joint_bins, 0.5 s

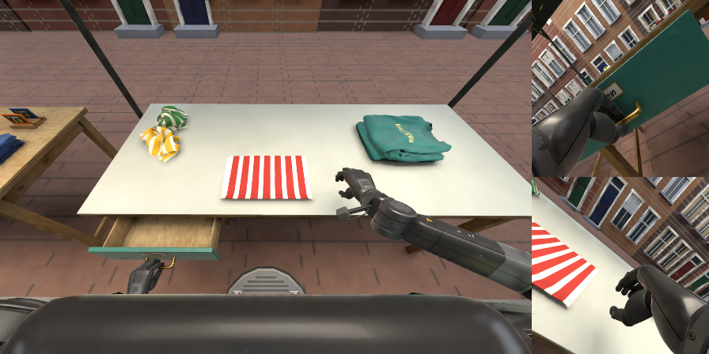R joints 9 70 -44 133 -10 -52 79, 399 -258 932, 42 3 -90, 90 8 43, 30, tips 15 24 124, 21 69 125, 4 70 125, -12 70 122, -27 72 110. L joints -19 57 -64 75 -99 -70 164, 187 413 677, 62 0 -78, -78 1 -62, 0, tips 15 -36 124, 18 -51 125, 4 -52 124, -12 -53 122, -28 -51 109. Torso joints 365. Base. Head 0 54. Camera 64 1 1447, 59 0 -81, 0 -100 0

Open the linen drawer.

128 128 128 128 128 128 128 82 128 128 128 128 128 128 128 128 128 128 128 128 128 128 128 114 128 125 127 127 115 129 0 128 128 128 128 129 128 128 128 128 128 128 128 128 128 128 128 128 128 128 128 128
